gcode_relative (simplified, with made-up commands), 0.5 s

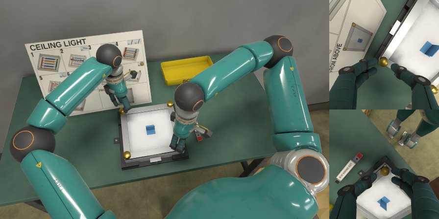R 342 -42 98, 0 -2 -100, -59 81 -2, 31, tips 0 -25 146, 12 24 147, -12 24 147. L 568 97 94, 0 -1 -100, -97 -26 0, 29, tips 0 23 145, 12 -23 146, -12 -23 146. Base. Camera 65 158 738, 53 -25 -81, -41 -91 1

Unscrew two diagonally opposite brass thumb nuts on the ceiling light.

T1 G91 G1 X0.3 Y1.2 Z-22.1 A-0.1 B0.0 C-2.7 S29.3
T1 M100 (thumb) 0.0 3.0 0.4
T1 M100 (index) 0.0 -2.8 -0.3
T1 M100 (middle) 0.0 -2.8 -0.3
T2 G91 G1 X-0.6 Y1.9 Z-21.5 A0.4 B0.0 C-49.9 S29.7
T2 M100 (thumb) 0.0 -1.3 -0.1
T2 M100 (index) 0.0 1.6 0.0
T2 M100 (middle) 0.0 1.6 0.0
